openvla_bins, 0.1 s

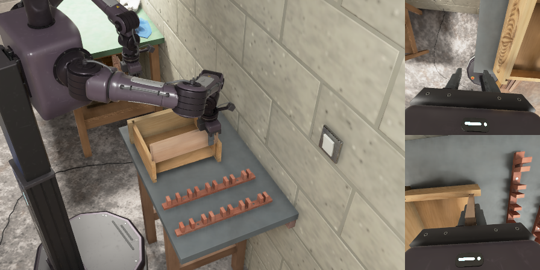R 28 22 1727, 2 73 68, 41 61 -68, 12. L -284 -212 1859, 0 74 67, 41 61 -68, 50. Base. Camera 1286, 0 -74 -67

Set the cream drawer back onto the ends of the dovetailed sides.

128 131 130 128 128 128 0 128 128 128 128 128 128 116 128 128 128
